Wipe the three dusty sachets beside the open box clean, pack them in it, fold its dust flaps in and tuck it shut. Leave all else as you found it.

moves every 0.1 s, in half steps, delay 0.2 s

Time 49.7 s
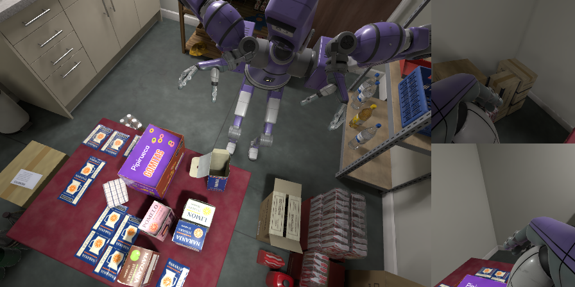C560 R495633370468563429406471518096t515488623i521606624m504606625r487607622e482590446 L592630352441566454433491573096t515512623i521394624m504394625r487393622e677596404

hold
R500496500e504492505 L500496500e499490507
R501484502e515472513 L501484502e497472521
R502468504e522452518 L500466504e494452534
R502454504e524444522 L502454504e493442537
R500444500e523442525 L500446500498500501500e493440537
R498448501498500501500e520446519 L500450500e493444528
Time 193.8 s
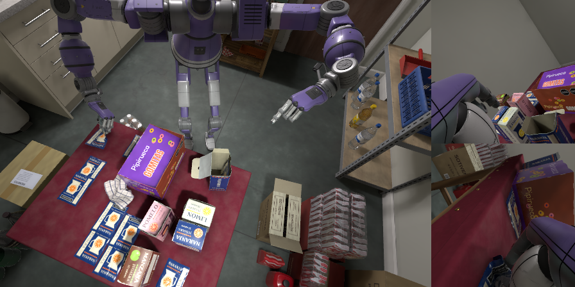C560 R386715378482575436593493465000t514543620i516557624m506545562r490543556e367620458 L567637351464591477577542548072t515512623i515395624m507456574r490460566e614603443

Rt506525486i508463479
hold
Rt505526486
hold
Ri508463479
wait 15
R481516507
R479506508t505521490i507467483
R481494507t504518492i506470486
R488480503t504516493i505473488
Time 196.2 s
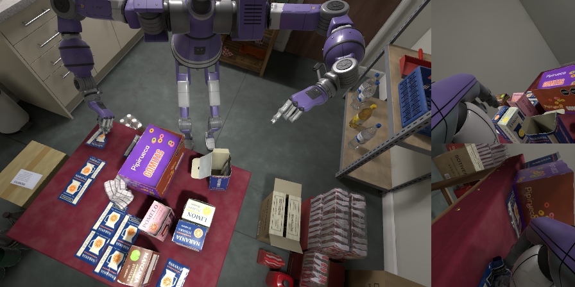C560 R385714379481575437593494464000t514543621i516556625m506545562r490543555e367619459 L566637351464591477577542548072t515512623i515395624m507456574r490460566e614603443

R496450500t503516494i504475489
R498424501502502499500t502509497i503482493
R498400501505506493500t501504499i501489496
R499380498510510484500t501506499i501488496
R498372496513514481500t502509498i502486495
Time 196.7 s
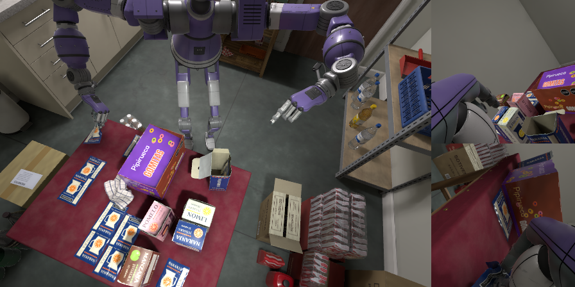C560 R382702380480577439593495463000t514539623i517553626m506545563r490543555e367611463 L566637350464591477577542548072t515512623i515395624m507456574r490460566e614603443

R498372496514516478500t502511496i503485494
R500372496514516478500t502514495i503483493e546400507
R506372495513516476500t502515495i503482493e554404505
R517370490514518473500t501516494i501481492e561404497
R533378482517522472500i500482492e565412489
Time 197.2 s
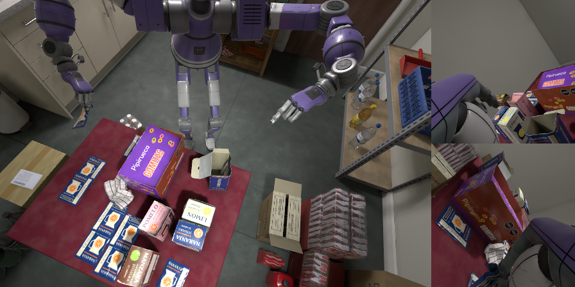C560 R382669379487586451585484449000t516537624i519552626m506545563r490543555e376584466 L566637350464591477577542548072t515512623i515395624m507456574r490460566e614603443

R559398471520524468500i500482492e559430485
R582420463519524466500e540458490
R599444457519524466500e514482493
R605468456518522469500e494502487
R613486453517522470500e486510471
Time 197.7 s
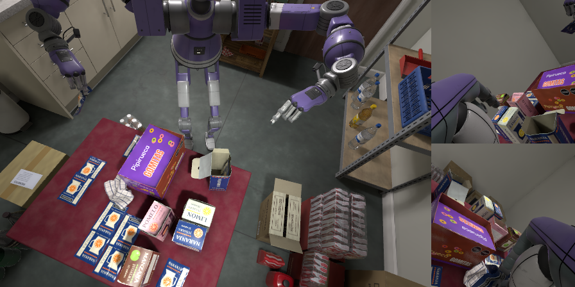C560 R398643373503595468567474430000t515537624i517551626m506545563r490543555e392563463 L566637350464591477577542548072t515512623i515395624m507456574r490460566e614603443

R618494450516522473500e492504451
R616500451514520473500e498498436
R618500450514520473500e500500427
R618502450515520471500e499506420
R616502451515522471500e500514418
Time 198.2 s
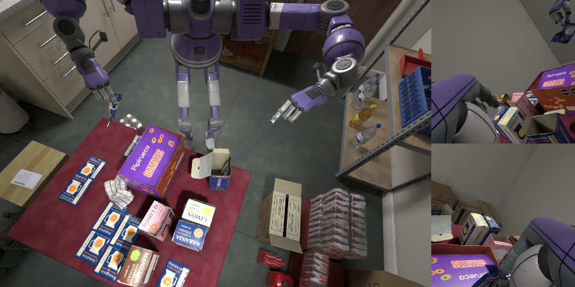C560 R428640361522596481546473415000t515537624i517551626m506545563r490543555e392562453 L566637351464591477577542548072t515512623i515395624m507456574r490460566e614603443

R614502452516522473500
R614500452516520473500
R618500450516520473500e502540402
R612502451514520473500e510546400
R614502450514522473500e520548399
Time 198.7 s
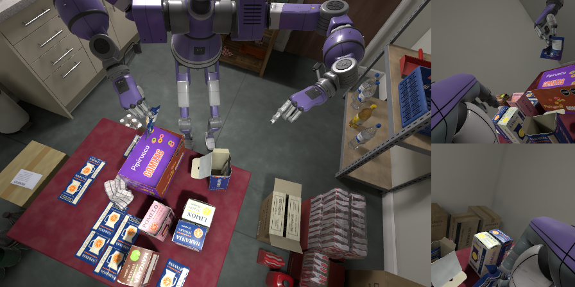C560 R460640349542590490523478405000t515537624i517551626m506545563r490543555e394564430 L566637351464591477577542548072t515512623i515395624m507456574r490460566e614603443

R615500449515522471500
R616502451515522471500e536562400
R616504451516522473500e538578400
R612510451516522473500e544592403
R610520452516520473500e552604409
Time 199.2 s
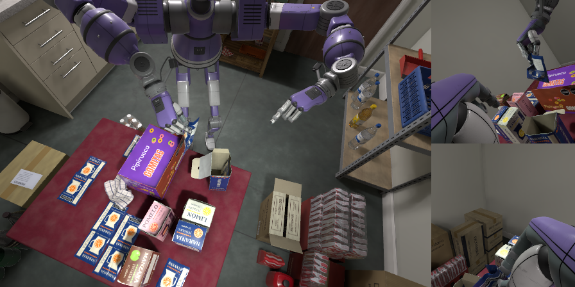C560 R492640336560579493502489401000t515537624i517551626m506545563r490543555e402575404 L566637350464591477577542549072t515512623i515395624m507456574r490460566e614603443

R585550459511518477500e547606426
R559576471509514482500e540594445
R525556483e524560471
R505522493e505524491
R499504498499502498500t502514496i502485494e499508498
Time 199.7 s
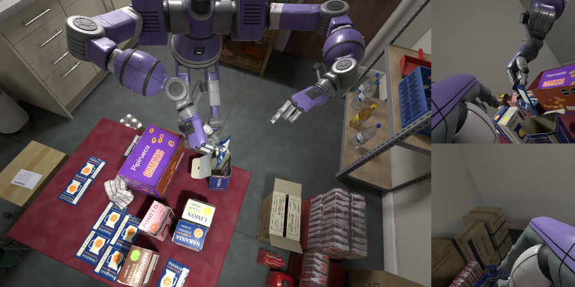C560 R515651327573567492487503401000t514537624i517551626m506545563r490543555e415599383 L566637350464591477577542548072t515512623i515395624m507456574r490460566e614603443

Rt501509497i501490496
Rt501507498i501491497
Rr500500501
Rm500500501
R497500499t501509498
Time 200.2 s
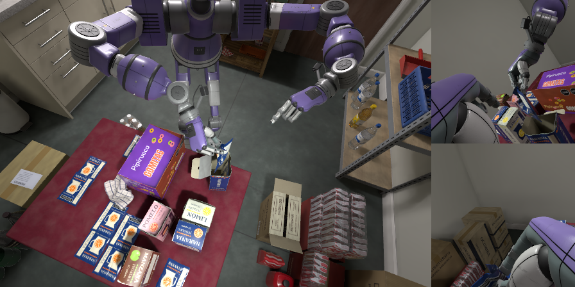C560 R516652326574567491486503401000t514536624i517552626m506545563r490543555e416602382 L566637350464591477577542548072t515512623i515395624m507456574r490460566e614603443

hold
hold
hold
Ri502491497
hold
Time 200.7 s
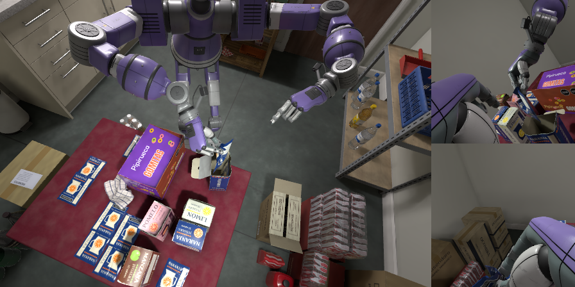C560 R515652326574567491486503401000t514536625i517551625m506545563r490543556e415602382 L566637350464591477577542548072t515512623i515395624m507456574r490460566e614603443

hold
Rt501510497
hold
hold
hold
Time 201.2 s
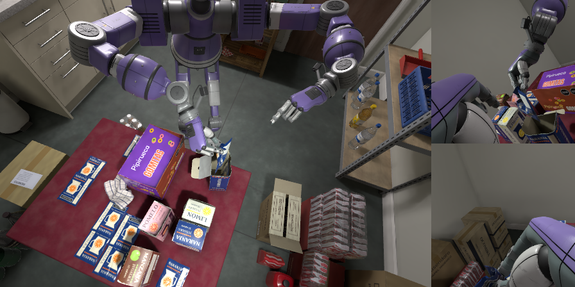C560 R515652326574567491486503401000t514536625i518551625m506545563r490543556e415602382 L566637351464591477577542548072t515512623i515395624m507456574r490460566e614603443

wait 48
R497504499508496498500
R496506495515492495500e495498503
R495504494521490492500e490506503
R496504495521488492500
R496504495521488492500e498500501
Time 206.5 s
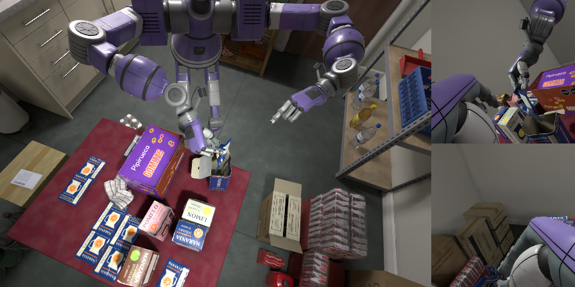C560 R515653326575566497488508401000t514536625i518551625m506545563r490543556e415601382 L566637351464591477577542548072t515512623i515395624m507456574r490460566e614603443

R498502496519490493500e496510500
R496506495521490492500
R496506497519490493500
R498502496511494495500
R500500500
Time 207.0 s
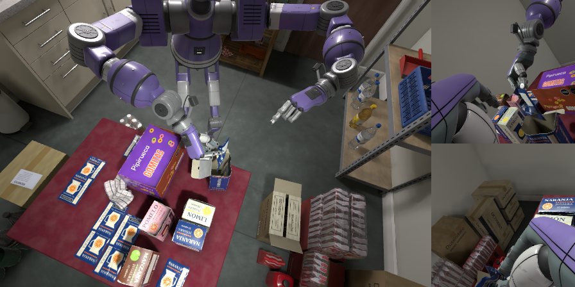C560 R514654326579559516499527404000t514536625i518551625m506545563r490543556e414604382 L566638351464591477577542549072t515512623i515395624m507456574r490460566e614604443

hold
hold
hold
hold
hold
hold
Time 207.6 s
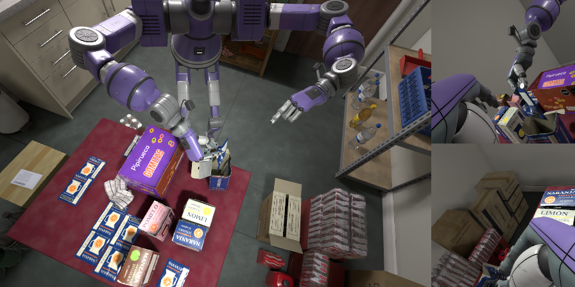C560 R514654326580557521502531405000t514536625i518551625m506545563r490543556e414606382 L566637351464591477577542548072t515512623i515395624m507456574r490460566e614603443

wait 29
R500512504
R500524509
R499538507
R499544503
R500548500
R502546499
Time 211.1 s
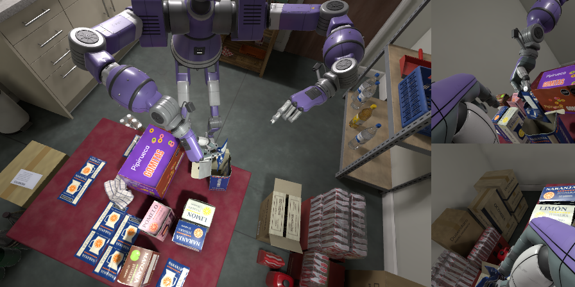C560 R514658327580557521502531405000t514536625i518551625m506545563r490543556e414607381 L566637351464591477577542548072t515512623i515395624m507456574r490460566e614603443

R502542499
R500540500
R502536499
R503532501
R503522501t501502499i499501500m500499503r500499502
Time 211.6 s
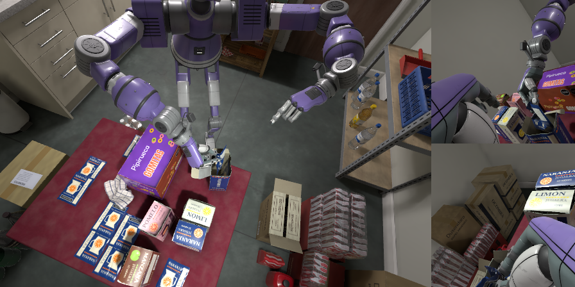C560 R514670327580557521502531405000t514536625i518551625m506545563r490543556e416612380 L566637351464591477577542548072t515512623i515395624m507456574r490460566e614603443

Rt501487500i498518501m500498507r500499505
Rt501477500i498529501m500500507r500497507
Rt501477499i498531499m500500506r500498507
Rt500484499i499521497m500500502r500499505
Rt500494499i500507498m500499503
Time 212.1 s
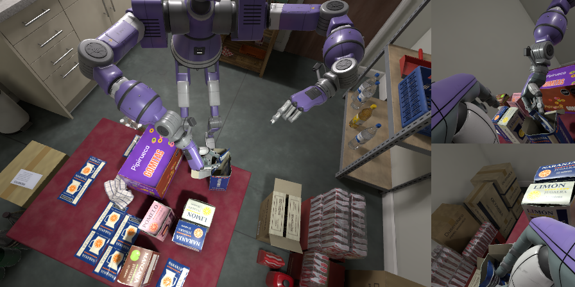C560 R514674327580557521502531405014t515525625i516565627m506544569r490541561e417614379 L566637351464591477577542548072t515512623i515395624m507456574r490460566e614603443

Rt500499500
Ri500498501m500500502
hold
R500496500t500498500i500502500
R500478500t500493500i500508500e493496503
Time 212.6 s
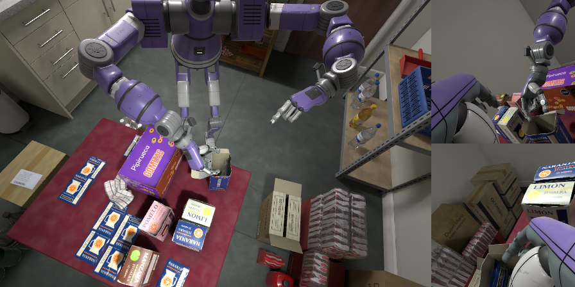C560 R514674327580557521502531405038t515511624i515583625m506544574r490540566e417614379 L566637351464591477577542548072t515512623i515395624m507456574r490460566e614603443

R500458500t500487500i500513500
R498448501t500488500i500512500
R498452501t500492500
R500468500
R502486499502498499500
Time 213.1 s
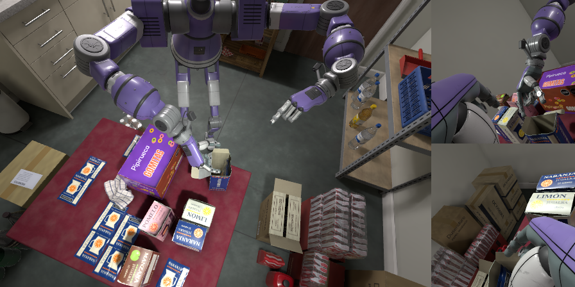C560 R514666327580557520502531405057t515498624i515596625m506544574r490540566e415611380 L566637351464591477577542548072t515512623i515395624m507456574r490460566e614603443

hold
R500502500
hold
hold
hold
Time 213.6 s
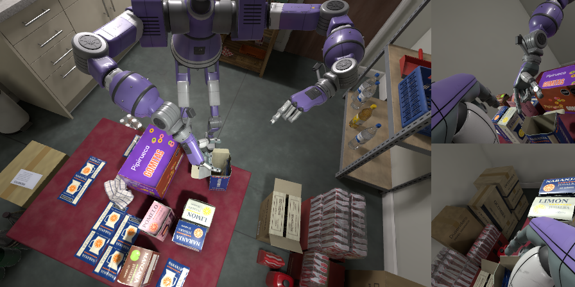C560 R514663327580556522503532405059t515496624i515597625m506544574r490540566e415609381 L566637350464591477577542548072t515512623i515395624m507456574r490460566e614603443

R500500500
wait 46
R496462502497498504500t500499500i500501500
R488428503495494507500
R460430515485486516500
R432460528478476524500
R408486535472470529500
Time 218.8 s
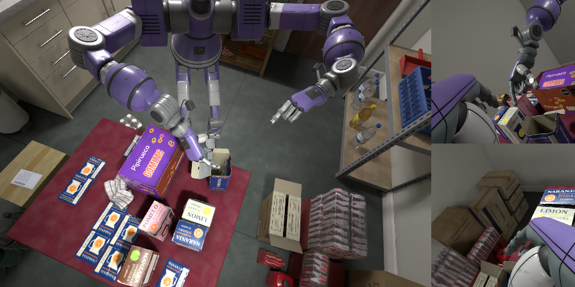C560 R512654328577560522505529404060t515496624i515598625m506544574r490540566e413606382 L566637350464591477577542548072t515512623i515395624m507456574r490460566e614603443

R399500540471466532500
R393510545470464534500e420506556
R393514545468464535500e424514559
R395516544467466533500
R393518545469464533500
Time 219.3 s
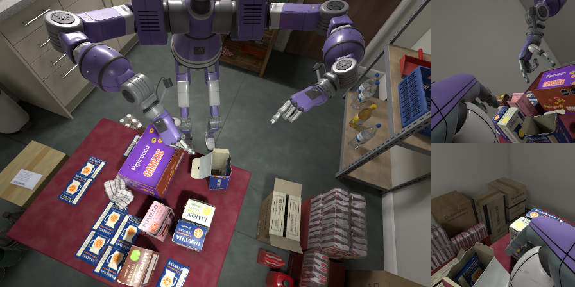C560 R486653338551584521526508404061t515495624i515598625m506544574r490540566e396602393 L566637351464591477577542548072t515512623i515395624m507456574r490460566e614603443

R394518547470464534500
R394520547470466534500
R392520547468466535500
R394520547470466534500
R391520546470464534500
